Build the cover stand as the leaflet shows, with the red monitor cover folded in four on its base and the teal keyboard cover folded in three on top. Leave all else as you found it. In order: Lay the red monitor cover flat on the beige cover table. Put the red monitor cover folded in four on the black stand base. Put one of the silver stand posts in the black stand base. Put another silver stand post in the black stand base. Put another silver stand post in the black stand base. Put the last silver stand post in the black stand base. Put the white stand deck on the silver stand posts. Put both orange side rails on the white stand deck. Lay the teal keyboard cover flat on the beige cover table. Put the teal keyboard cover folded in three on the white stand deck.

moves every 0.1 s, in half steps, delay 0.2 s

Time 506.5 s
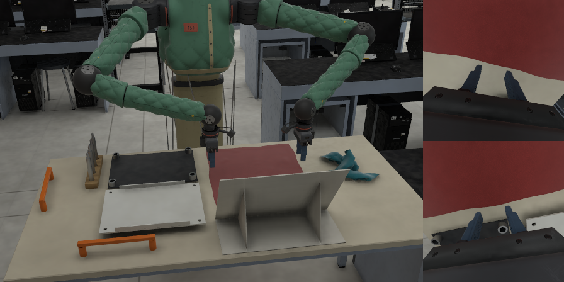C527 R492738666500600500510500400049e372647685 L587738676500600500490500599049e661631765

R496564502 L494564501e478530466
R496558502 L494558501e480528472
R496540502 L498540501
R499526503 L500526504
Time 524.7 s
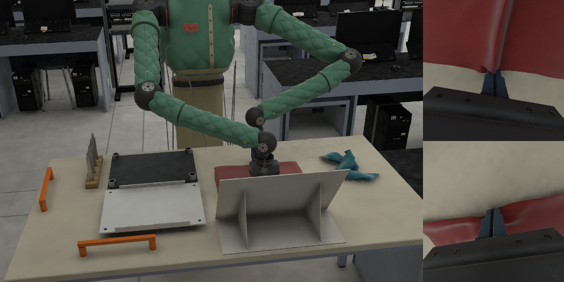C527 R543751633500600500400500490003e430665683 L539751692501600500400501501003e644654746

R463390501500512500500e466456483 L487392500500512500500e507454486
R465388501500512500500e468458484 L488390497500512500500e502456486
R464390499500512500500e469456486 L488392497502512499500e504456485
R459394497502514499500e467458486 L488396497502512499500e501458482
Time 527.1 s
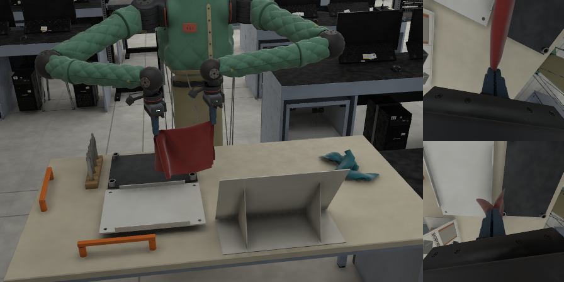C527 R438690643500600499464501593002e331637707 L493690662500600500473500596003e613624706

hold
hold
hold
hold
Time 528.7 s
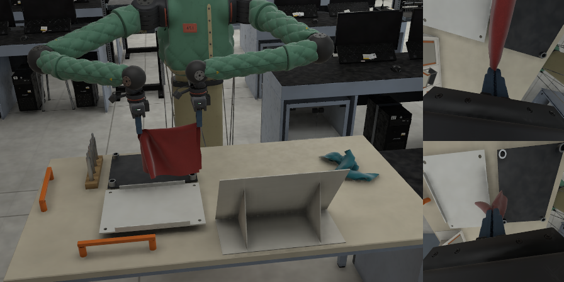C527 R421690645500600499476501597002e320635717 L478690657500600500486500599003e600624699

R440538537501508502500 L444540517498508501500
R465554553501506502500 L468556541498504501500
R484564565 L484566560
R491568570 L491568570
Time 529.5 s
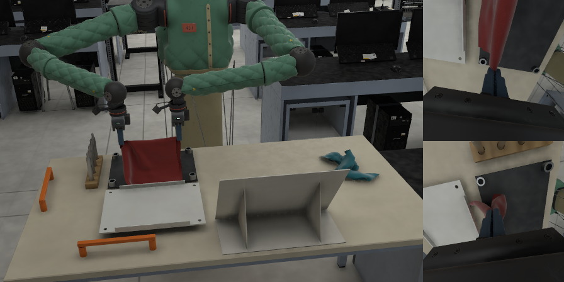C527 R401712665500600500485500599002e303636740 L460712672500600499494501600003e583637693

R494566573 L494566573
R496570577 L494570578
R495566575 L495566575
R493566576 L493566576
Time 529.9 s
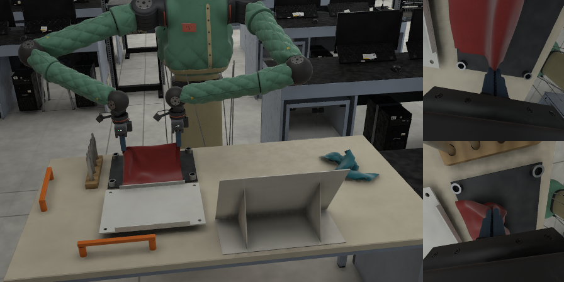C527 R400727681500600500485500599002e299637748 L458727687500600499494501600003e582646695

R492562570 L495562571
R494556564 L494556564e483540510
R496544554 L496548554
R495532542 L497534541
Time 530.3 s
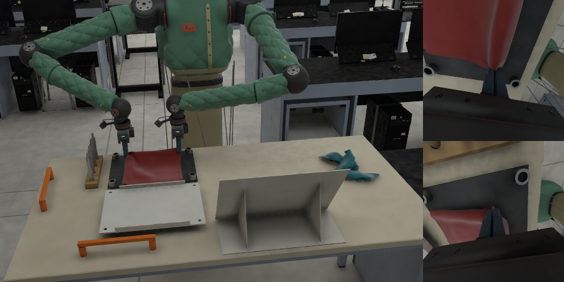C527 R398741695500600500485500599002e297640754 L456741702500600499494501600003e579657699

R498522529 L499522531
R500514520 L500512520
R501506511 L501504511
hold
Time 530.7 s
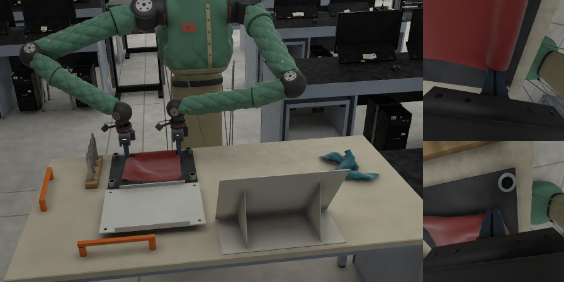C527 R397748703500600500485500599002e296642757 L455748710500600499494501600003e577663700

L501498502
hold
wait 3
L505498502
hold
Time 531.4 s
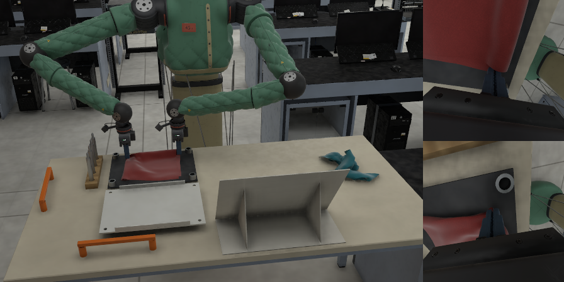C527 R397749704500600500485500599003e296642758 L455749711500600499494501600003e577664701

hold
L501496502
hold
R502498504500500500526 L501498502500500500525
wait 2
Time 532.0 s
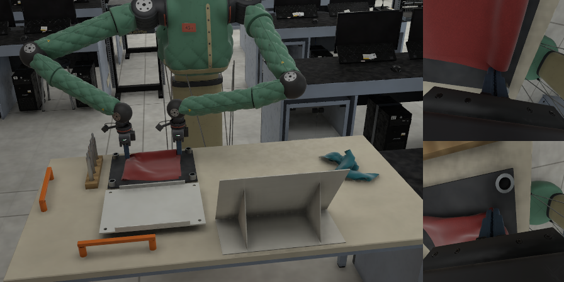C527 R397749704500600500485500599003e296642758 L456749711500600499494501600003e578664701

hold
hold
hold
hold
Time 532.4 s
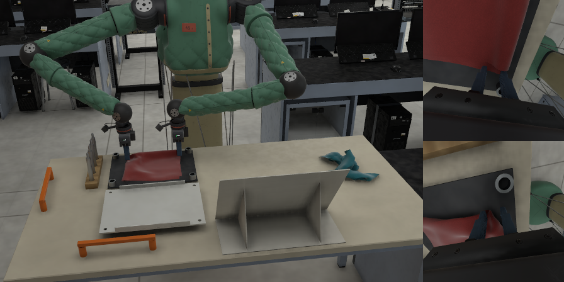C527 R397749704500600500485500599028e296642758 L456749711500600500494500600028e577664701

hold
hold
hold
R503498501
R505498502
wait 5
R503480501498500501516e499490494 L501480502500500500510
R503460503 L503460501
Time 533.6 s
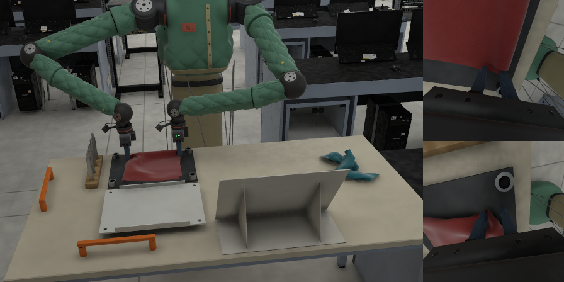C527 R398749704500600500485500599028e296642758 L456749711500600500494500600028e577664701

R506430504 L503430501
R508406503 L506410499
R508392503 L523410487
R508390503 L543428474e541446494
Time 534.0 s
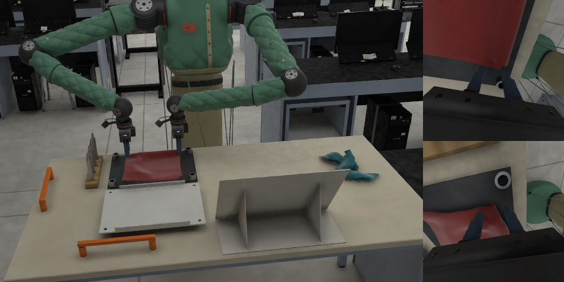C527 R398742704500600499485501599044e295639758 L456742711500600500494500600038e578660700

R508396503502496499500 L565448459
R502404499502490499500 L581460445
R490432493500476500500 L588468442
R480462489500462500500 L588470442
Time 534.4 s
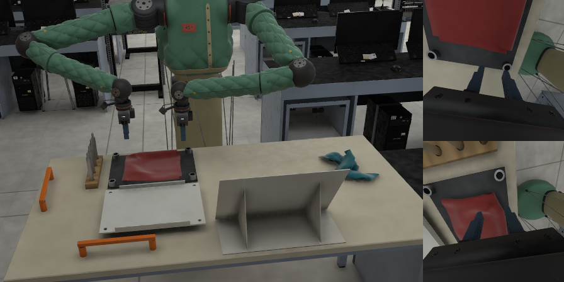C527 R399720704500600499484501599044e292631761 L463726705500600499494501600038e587649699

R469482486501452502500 L588468442
R465494485501448502500 L584468444
R465496485500446500500 L584468444e562462529
R464496484500444500500 L588470442e560460530
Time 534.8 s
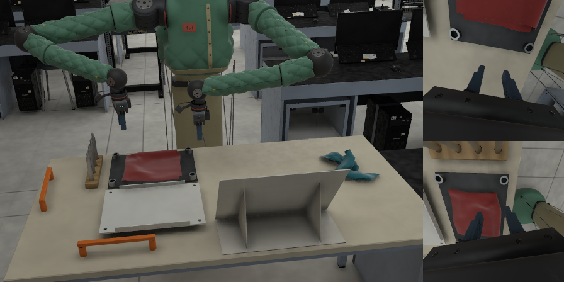C527 R395710702500600500460500592044e290626765 L482720692500600500494500600038e605641705

R466496485500444500500 L586470443e554466530
R466496485500444500500 L587470445e550472532
R464494484500444500500 L588468442e547468531
R465494485498444501500 L586468443
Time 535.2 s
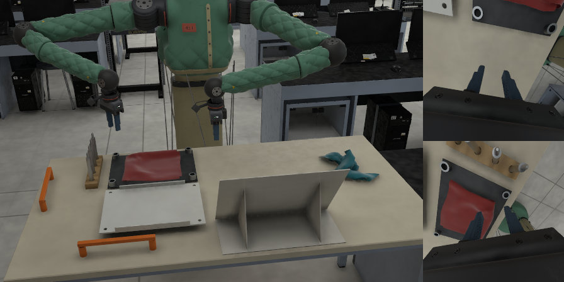C527 R388710698500600500427500568044e289622770 L500714680500600500494500600038e619633712

R464494484498444501500 L587466440
R464496484500444500500 L586468443
R464496484500444500500 L589470444
R464496484500448500500 L585470445
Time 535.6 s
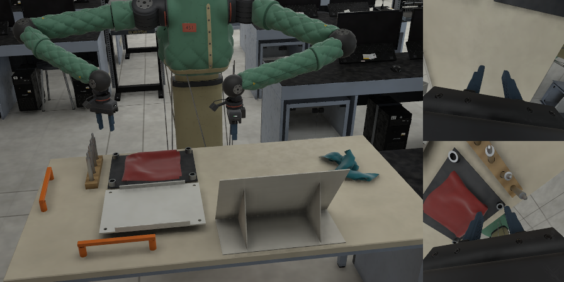C527 R380709694500600500406500534044e287619774 L518708667500600500494500600038e630626720

R458500480500456500500 L574472451
R455508479500468500500 L558478463e510484508
R460510481498484501500 L535486480
R469508486498494501500 L516492492
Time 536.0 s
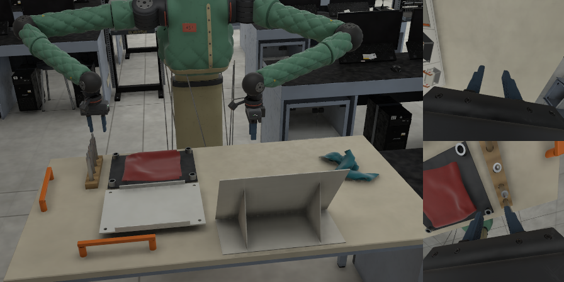C527 R371709690501600500400501496044e286617777 L535702655500600500494500600038e637623726

R484504494
hold
hold
hold
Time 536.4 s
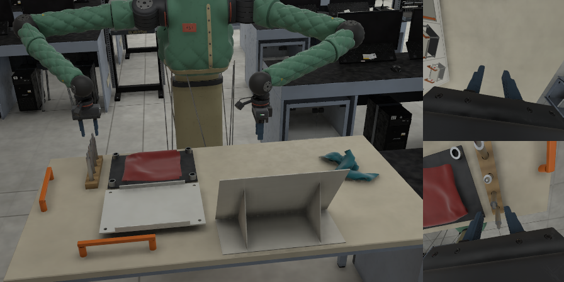C527 R365712687501600500401501488044e286616778 L539700652500600500494500600038e639621727

hold
R501506502
R500518500
R502538499501502502500
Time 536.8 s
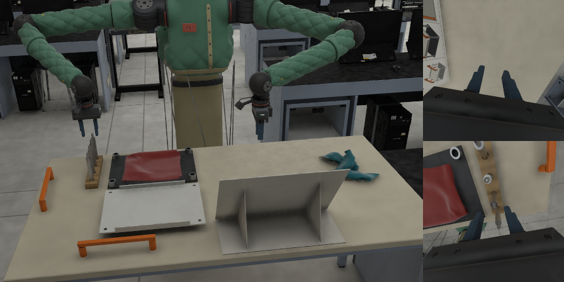C527 R365712687501600500401500489044e286616778 L540700652500600500494500600038e639621728

R502552499
R503562501e509524467
R501564502e511524466
R501548502
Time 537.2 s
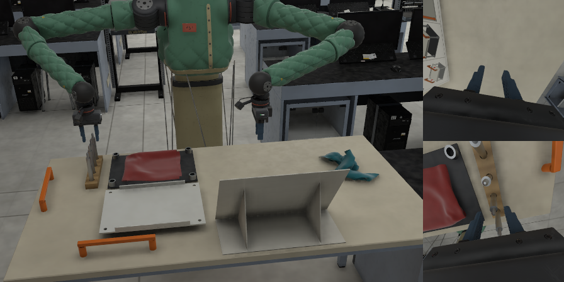C527 R365719686500600500401500490044e287619775 L539700652500600500494500600038e639621727

R502534504
R502512504
hold
hold
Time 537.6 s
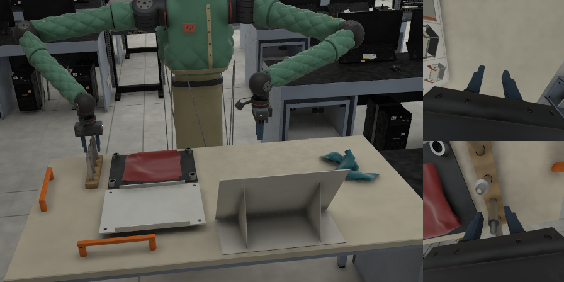C527 R364731686500600500401500490044e288622772 L539700652500600500494500600038e639621727

hold
R503498501500500500460
R503498501500500500460
R501498502500500500460
hold
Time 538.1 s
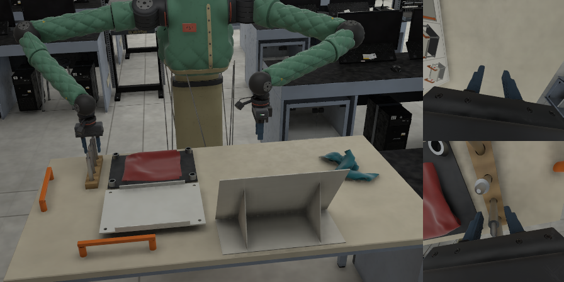C527 R365731686500600500401500490044e288623772 L539700652500600500494500600038e639621727

R502496504500500500478
hold
hold
hold
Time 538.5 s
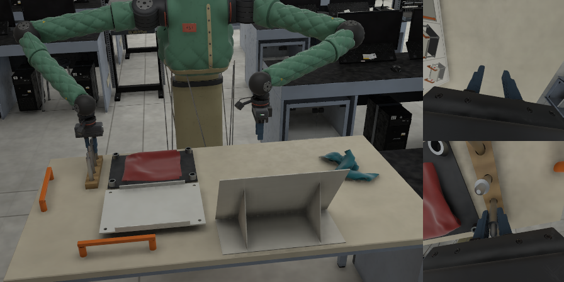C527 R365732686500600500401500490018e288623772 L539700652500600500494500600038e639621727

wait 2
R501480502
R501460502
R501438502
R503424503
R512424503
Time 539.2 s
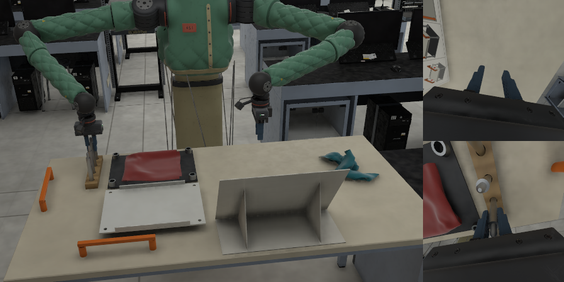C527 R365728686500600500401500490018e288621773 L539700652500600500494500600038e639621727

R527434505
R561458507
R591482511
R609494518
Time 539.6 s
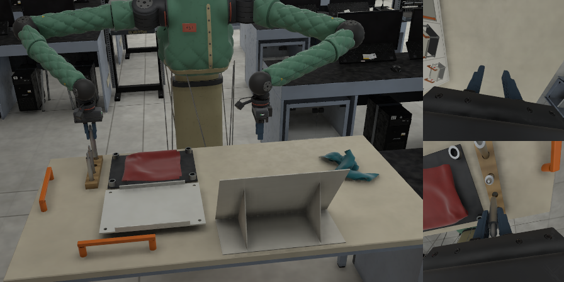C527 R367713687500600500401500490018e287618776 L539700652500600500494500600038e639621728

R612496523e528540423
R613498534e531542424
R612498543e536546424
R608500549e538548425
